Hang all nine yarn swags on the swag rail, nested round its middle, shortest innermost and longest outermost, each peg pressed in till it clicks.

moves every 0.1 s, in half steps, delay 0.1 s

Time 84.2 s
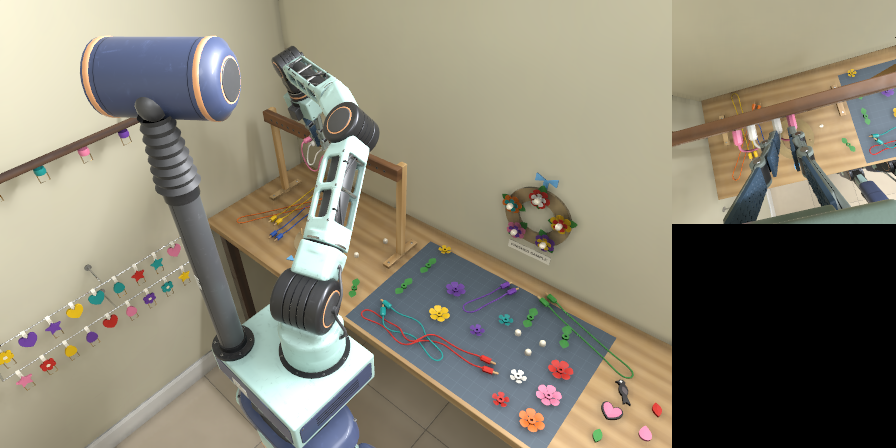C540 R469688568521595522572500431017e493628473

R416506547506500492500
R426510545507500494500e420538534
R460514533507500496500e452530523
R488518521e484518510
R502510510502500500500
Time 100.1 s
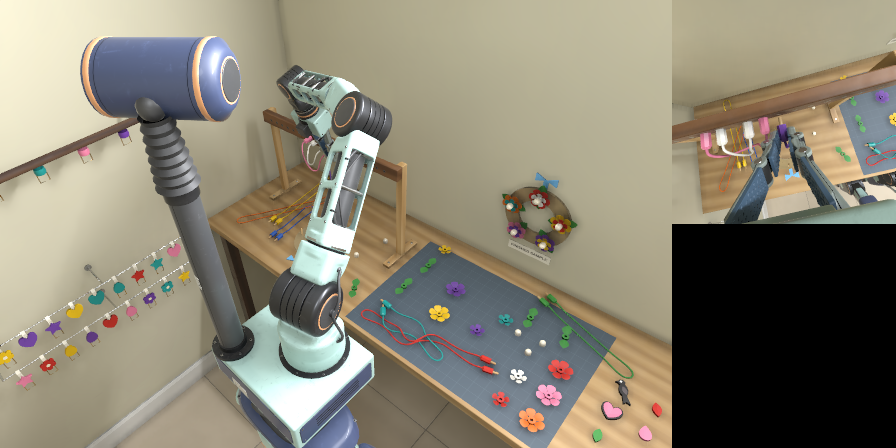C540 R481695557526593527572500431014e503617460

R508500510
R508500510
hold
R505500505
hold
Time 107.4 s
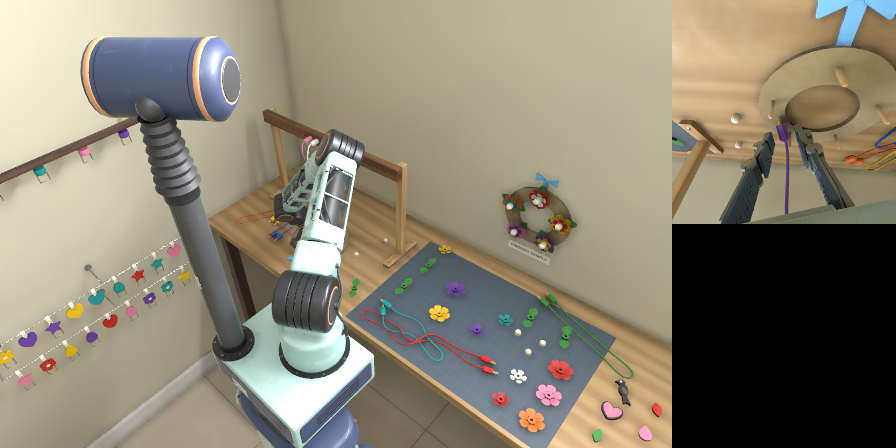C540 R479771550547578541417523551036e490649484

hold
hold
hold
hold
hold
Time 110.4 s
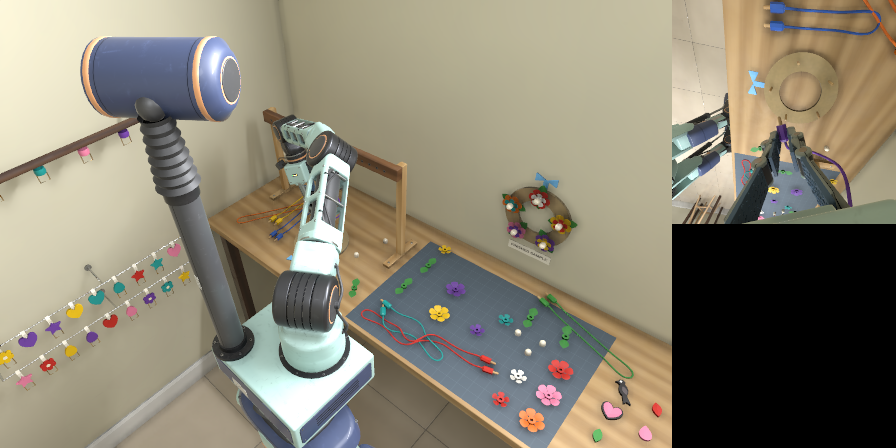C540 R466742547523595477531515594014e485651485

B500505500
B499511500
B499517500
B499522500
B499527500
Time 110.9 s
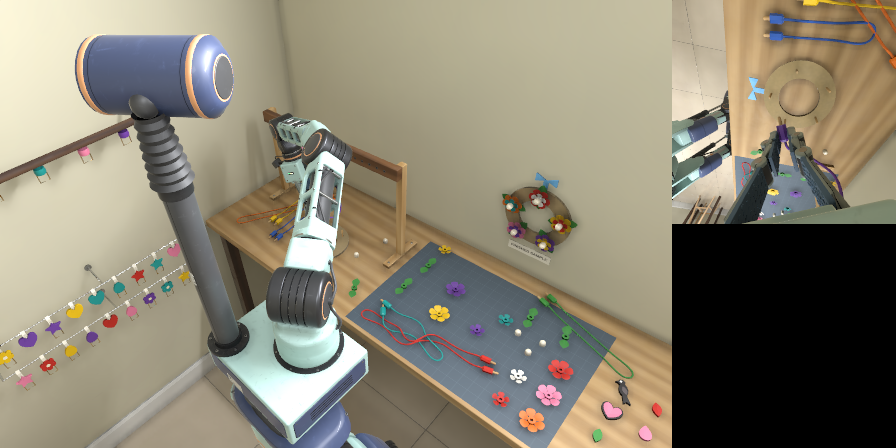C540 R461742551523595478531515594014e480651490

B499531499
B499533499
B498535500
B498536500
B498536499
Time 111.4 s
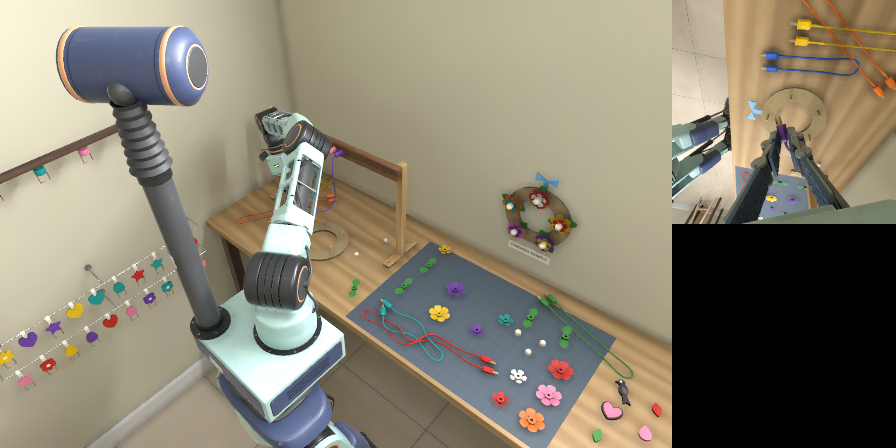C540 R448742564523595478531515594014e467651502

B499534499
B499533500
B499530500
B498527500
B499522500
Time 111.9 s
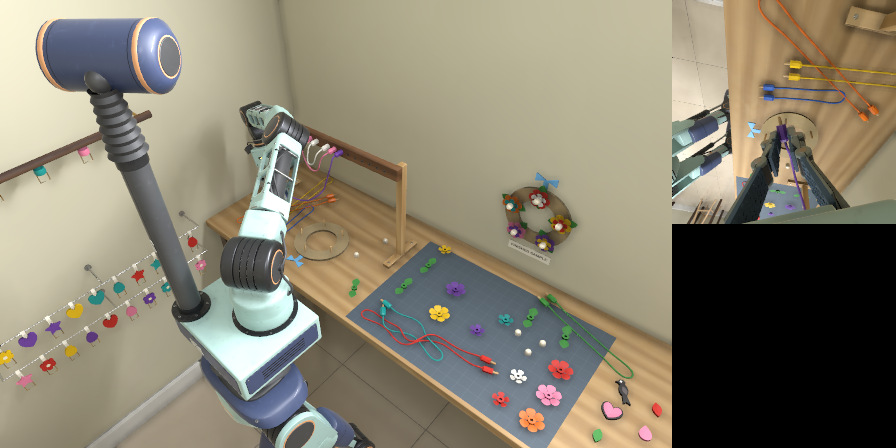C540 R435742575523595477531515594014e454651514

B499517500
B500512500
B500506500
hold
hold
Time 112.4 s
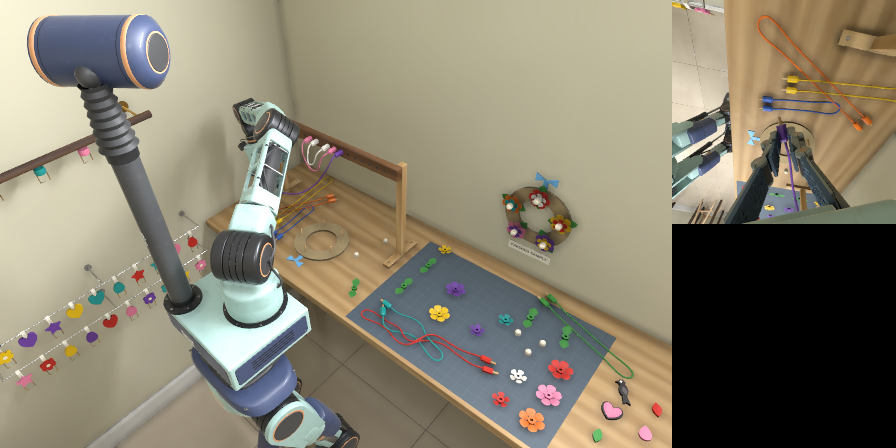C540 R431742579523595477531515594014e450651518

hold
hold
R505486493503518503500
R509468488506538509500
R514452489511556512500
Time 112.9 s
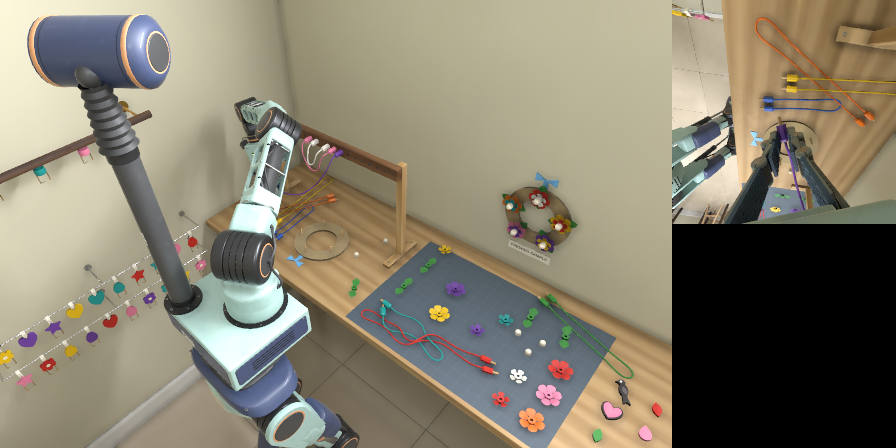C540 R432738578517596477544513589014e455648516

R515448493513570511500
R514446497515576511500
R514444497516576509500e553442453
R516442496518576506500
R516444496517576504500
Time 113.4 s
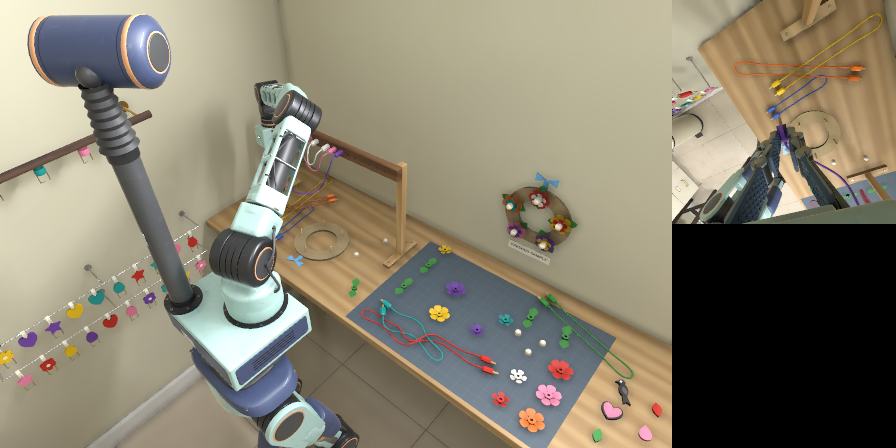C540 R436724576496599489590508544014e468632504

R516442498518578500500
R516442498518576498500
R516444498516574496500
R520444499515576493500
R521442503514576489500e460448460
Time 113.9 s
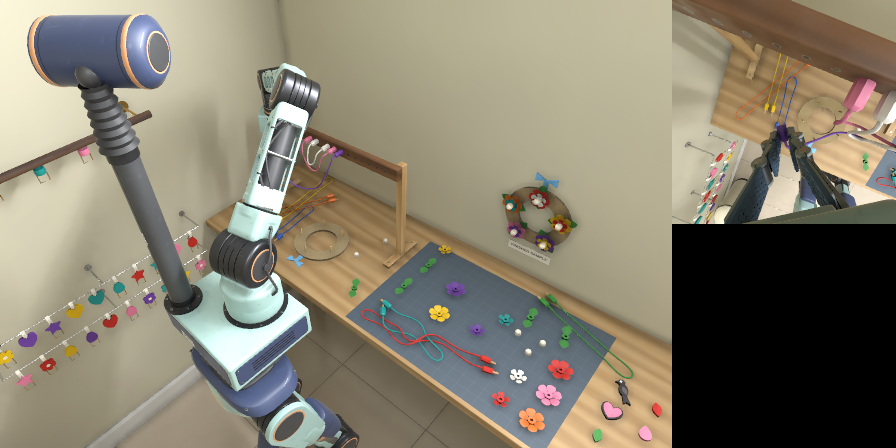C540 R441709576498600509597504475014e466613489

R524442507513576487500e456458471
R532448515509564488500e464476488
R539456526506548490500e476494503
R535474529503524495500e491510512
R529488526e501514514
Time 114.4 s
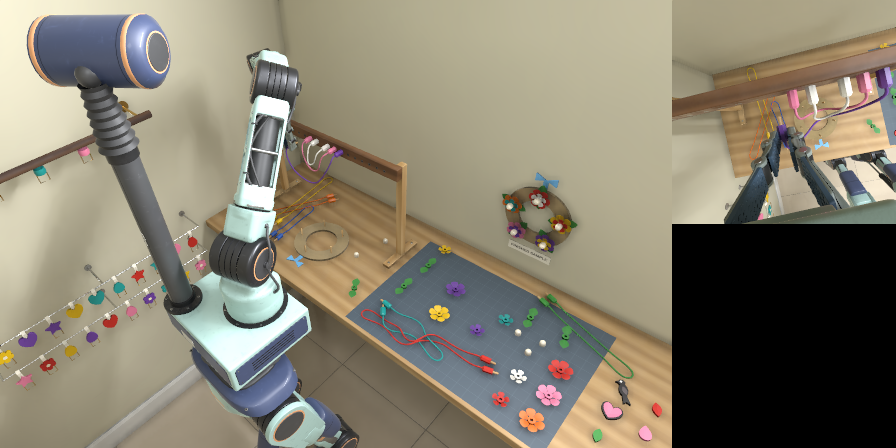C540 R449696581513598514573500431014e458608487

R516496515e504508509
Re502502502
hold
hold
hold
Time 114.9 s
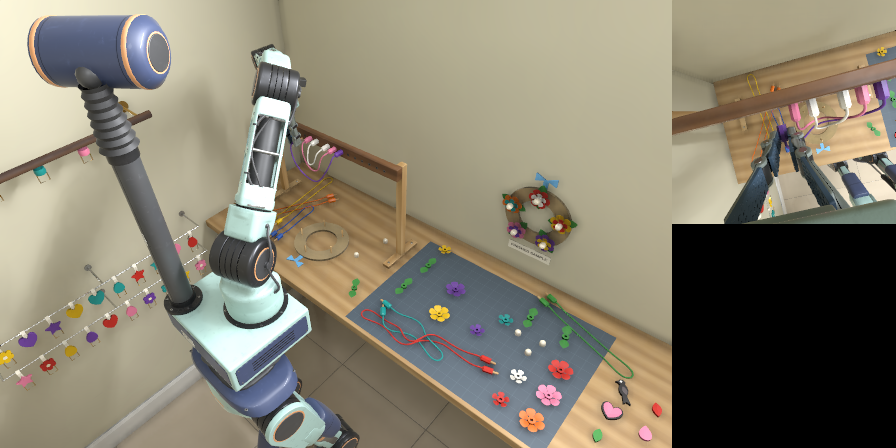C540 R451696583514598515573500431014e459609488

hold
hold
hold
R498500502
hold
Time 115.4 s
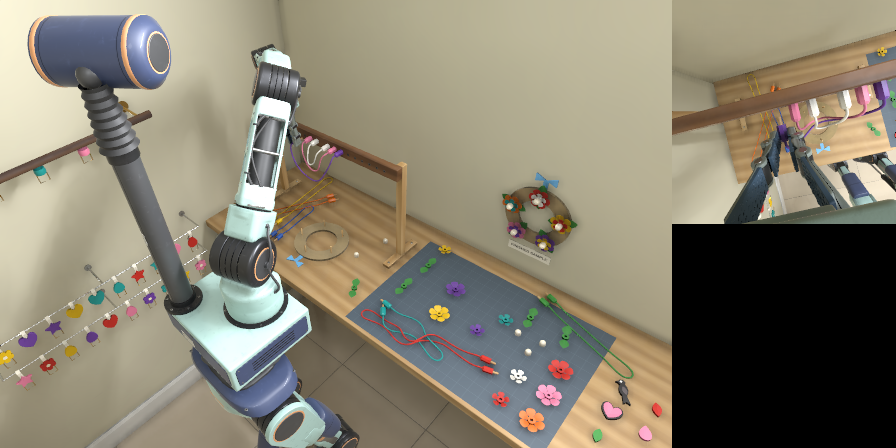C540 R451696583513598515573500431014e459609488

hold
hold
hold
hold
R510498506
R517498512
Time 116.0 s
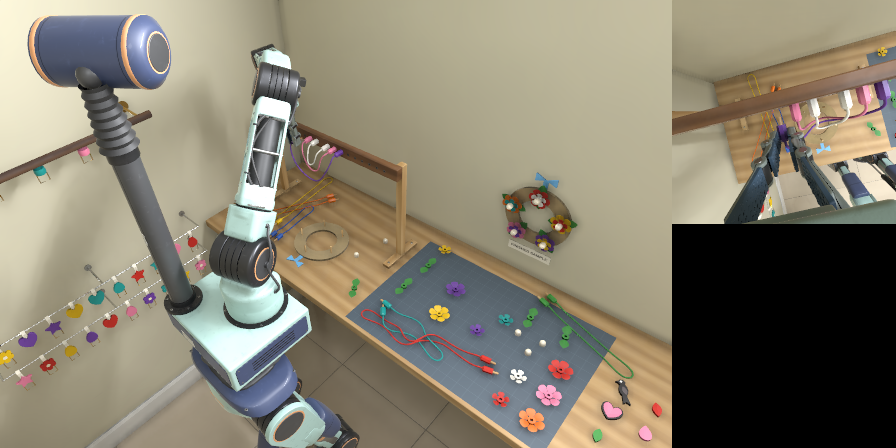C540 R451696583513598515573500432014e459609488

R517498512500502500500
R510500510
R512500509
R512500509
R510502508
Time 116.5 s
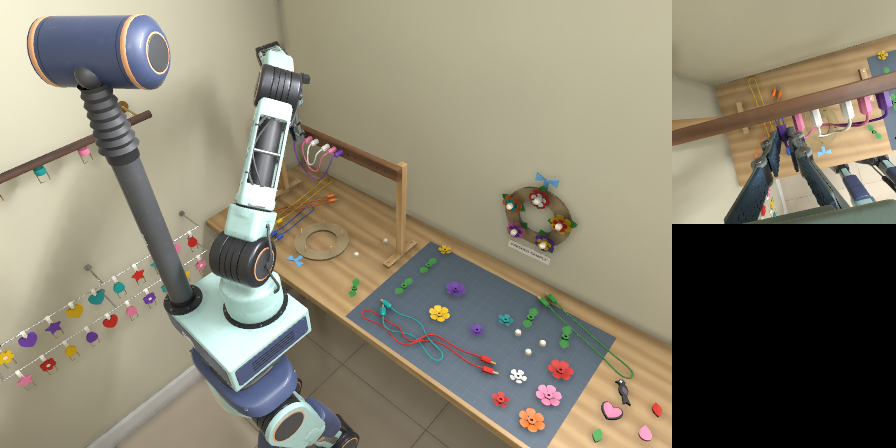C540 R454695586513598514573500431014e460612491

R507502505
hold
hold
R512500509
R520500516
R523500521
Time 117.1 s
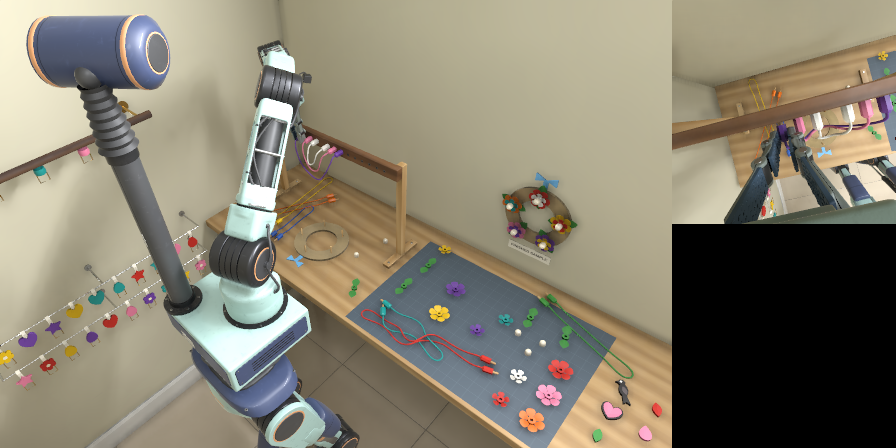C540 R455695587513598513572500431014e460613492

R526500525503500497500
R523500521
hold
hold
R520498518
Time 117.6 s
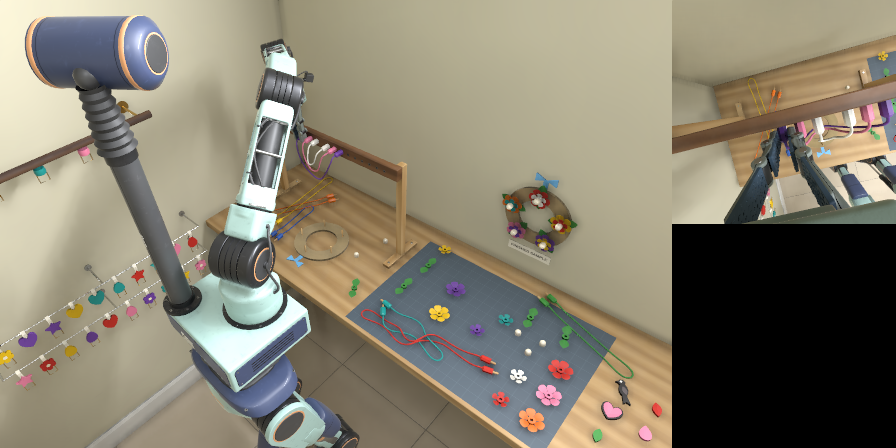C540 R456695588512598512573500431014e460615494

hold
hold
hold
hold
hold
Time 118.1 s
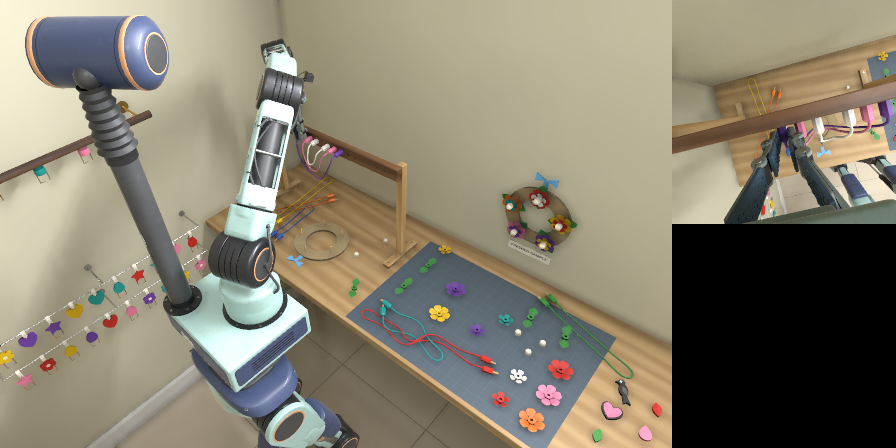C540 R456695588512599512573500431014e460615494

hold
hold
R510498508
R500500498505500497510
R497500497505500497503
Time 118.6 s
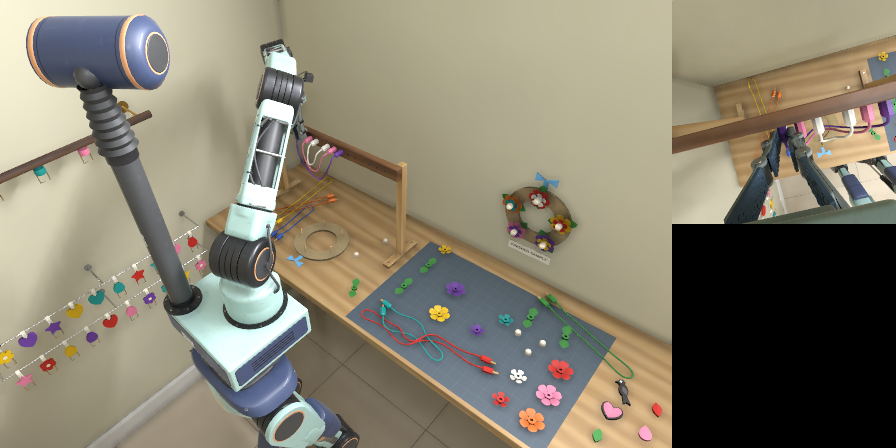C540 R456695588513598514573500431015e460613492

R495496497
R495482495
R489470488500498500504
R468464466500492500500
R447470446500482500500
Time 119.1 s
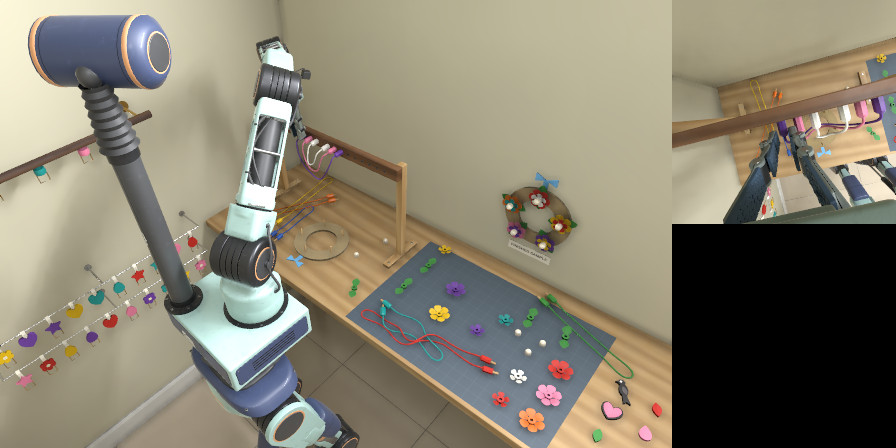C540 R453690585513598515574501433021e458609488

R442500445500458498500e503462450
R453536457500436498500e520478461
R467556473500424500500e531494474
R473558480502420500500e538506487
R478558484502422500500
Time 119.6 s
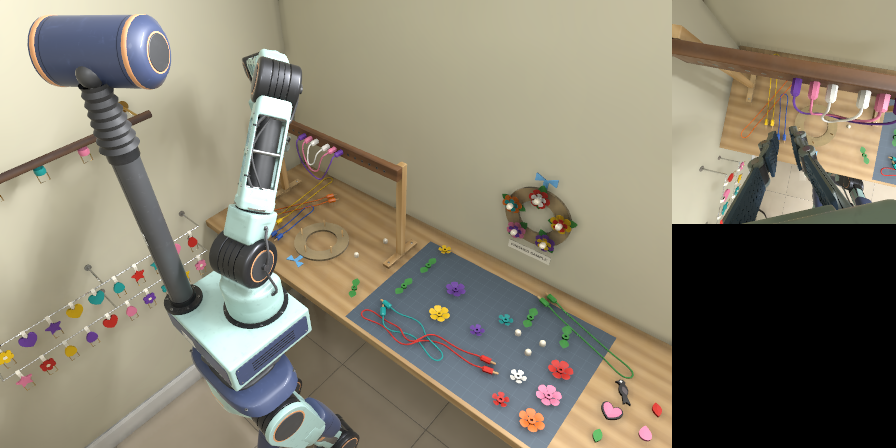C540 R441698574504598521599500484021e463604479

R478560486500424500500
R478560486500424500500
R478560486500422502500
R480560486500420502500
R480560486502422502500e559556524
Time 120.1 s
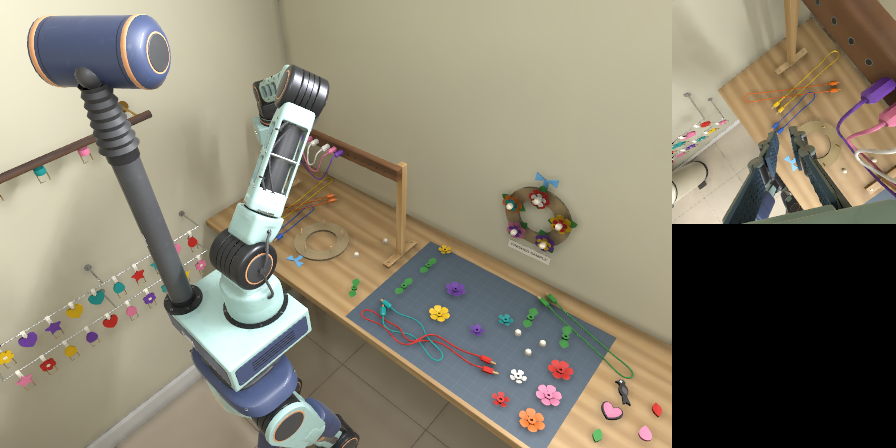C540 R435714570488597519584500554021e476613482

R478558484502424500500e553562527
R478558484502424500500
R480560486500422502500
R480560486500422502500
R480560484500422502500
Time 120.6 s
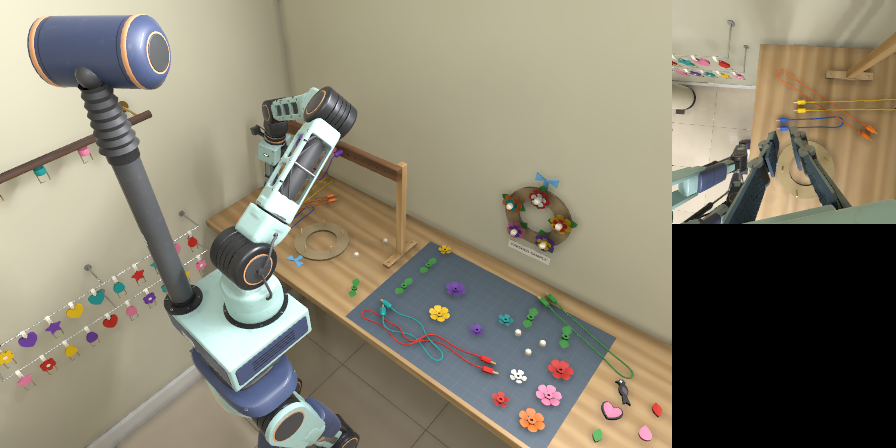C540 R429730566477597506527500596021e488631491

R478560484502422500500
R480562486502422500500
R481562488500424500500e497574540
R481564488500422500500
R481568490500422502500
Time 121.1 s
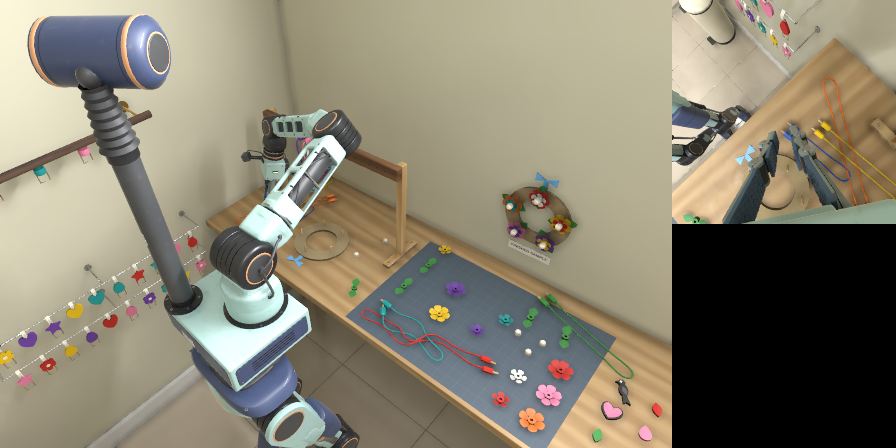C540 R424745562477597491463500593021e488646499

R485568497500428502500
R493566504500440500500
R502562516500458500500
R508556527502478500500
R513544528502490500500
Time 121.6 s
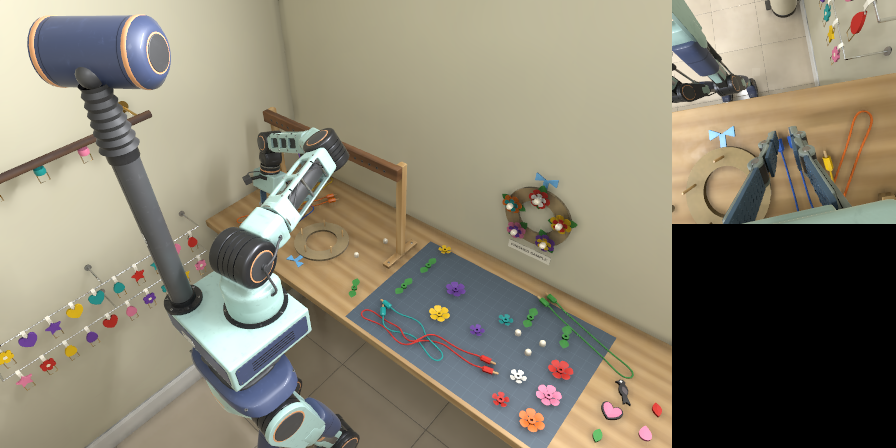C540 R423764565484596479420500559021e479665511

R511532522
R505516513
hold
hold
hold
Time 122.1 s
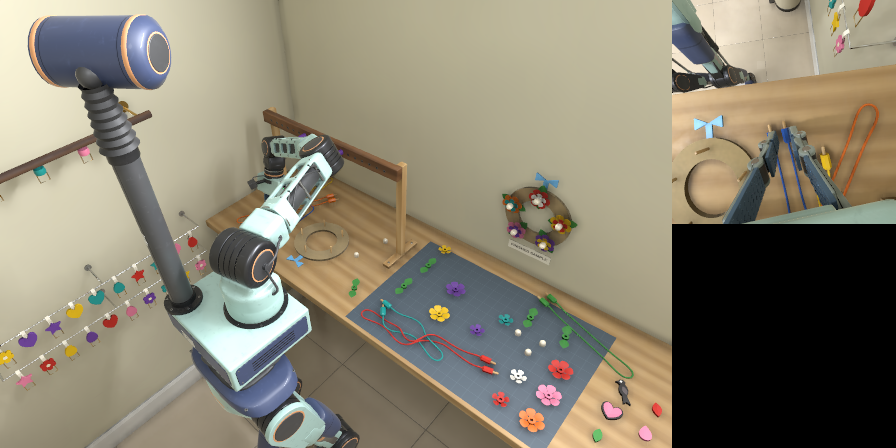C540 R424769568485597479419500558021e477669512

R502500500
hold
R500500500
hold
R501504506500502500500
R503512514500506500500e495520505
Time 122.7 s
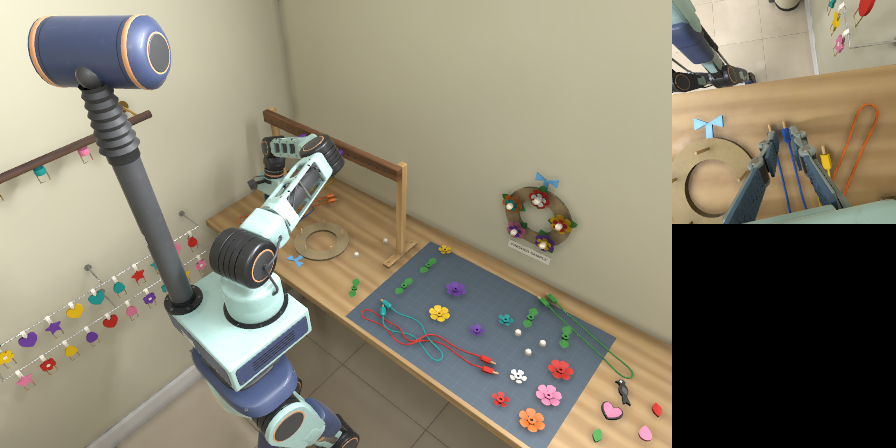C540 R424769568485597479419500558021e477669512

R501520514500506500500
R500522508
R500520502
R500520500
R500520500
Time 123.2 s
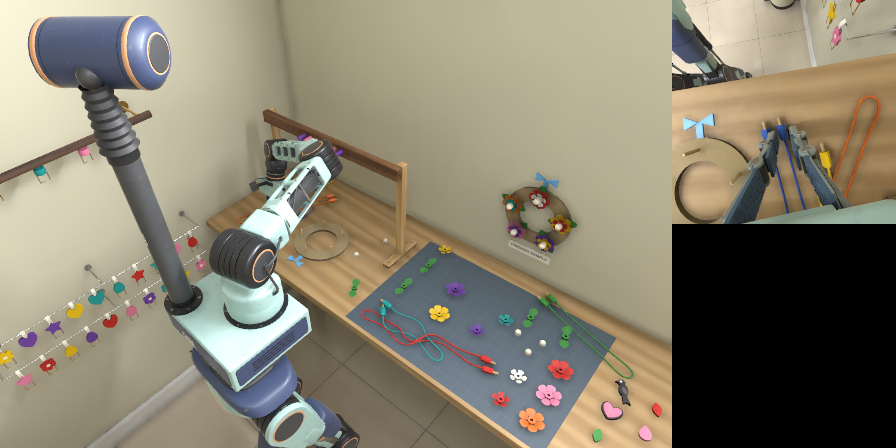C540 R424774570484597480421500561021e476674513

R500520500
R502516500500500500479
R504508499
hold
hold
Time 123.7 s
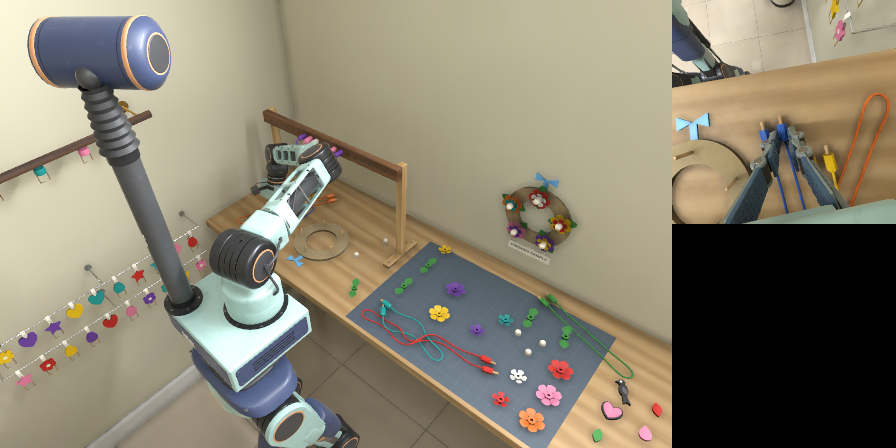C540 R425777570484597479421500561015e476675513

R500506500
hold
hold
hold
R500490498
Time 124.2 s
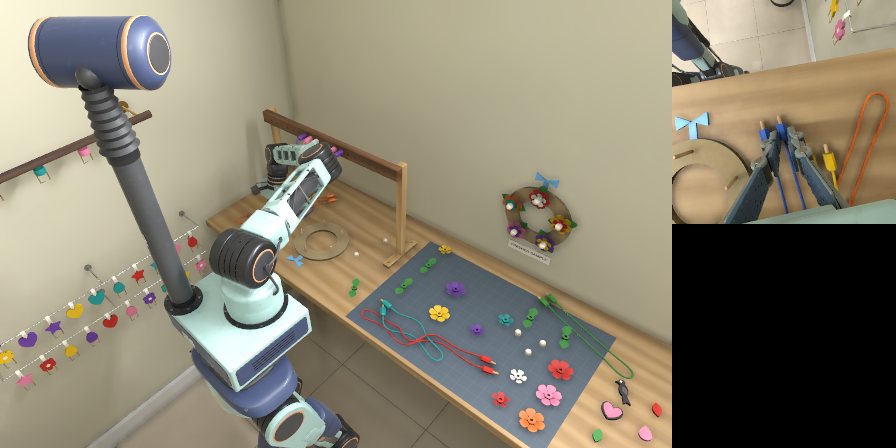C540 R425777570484597480421500561014e476675513

R500472498
R497448497500504500500
R495422497500514500500
R491410496498536502500e528444479
R486378493501558504500e540420466
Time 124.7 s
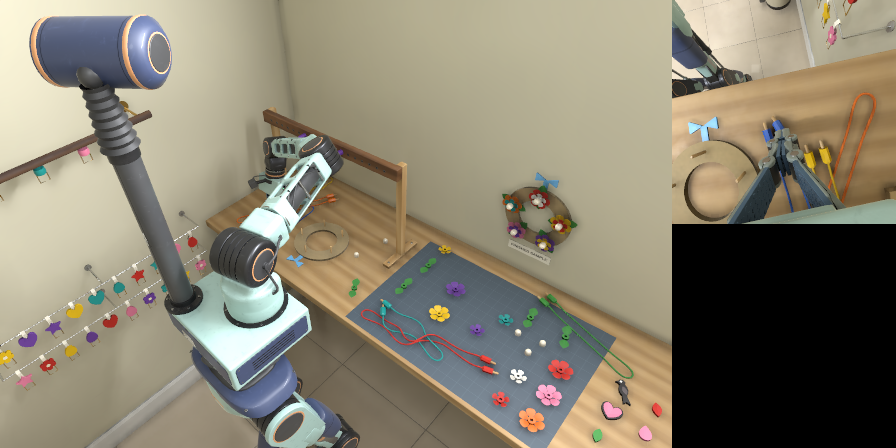C540 R424763570482597482429500570000e479665511

R488400492500564502500e533424466
R489444498498540500500e516458480
R496482499498514500500
hold
hold
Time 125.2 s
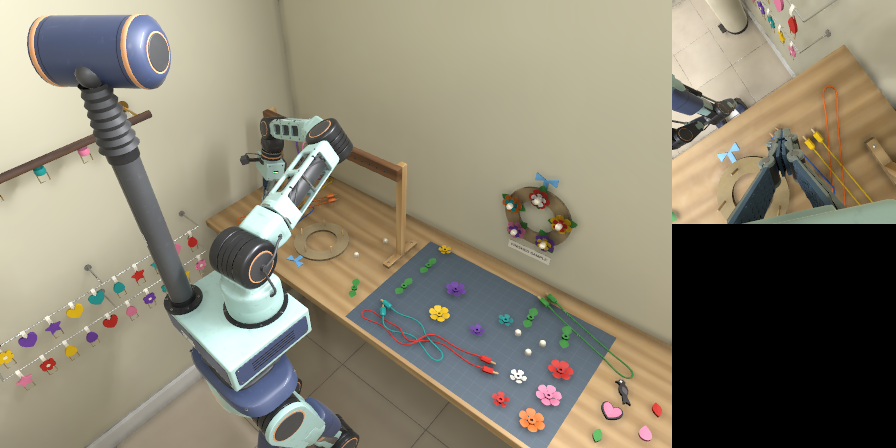C540 R422749569477597488454500589000e483655506

hold
R500508498502484498521
R502516498505468495500
R501526496507452494500
R501532496508442492500
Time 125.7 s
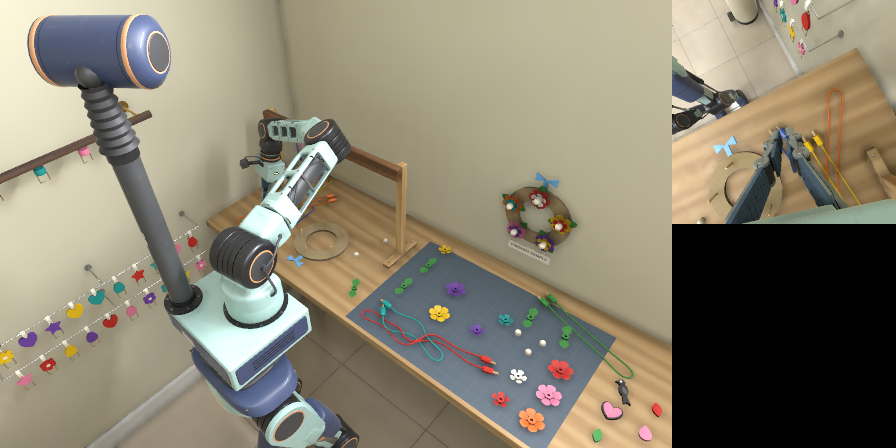C540 R422752568482598487436499577021e481657508

R501538494508438492500
R501542494508442492500e483524516
R503548493505458495500
R502552491503474497500
R501544494
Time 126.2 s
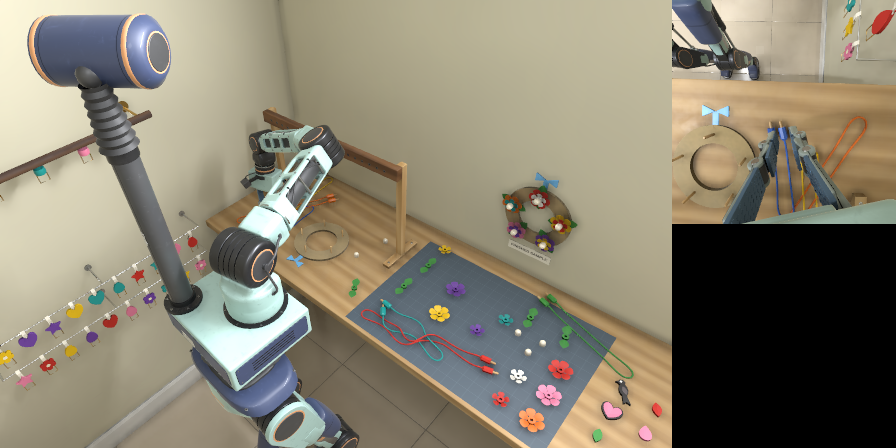C540 R422765566494599487409500541021e478663511

R501532496
R502518498
R500506498500500500500
hold
hold
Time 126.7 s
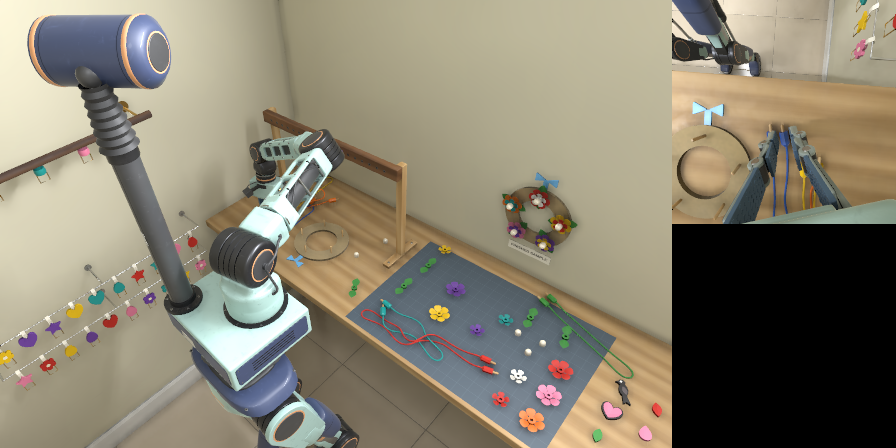C540 R422769566494599487408500540021e477665512

hold
hold
hold
R502500500
hold
hold
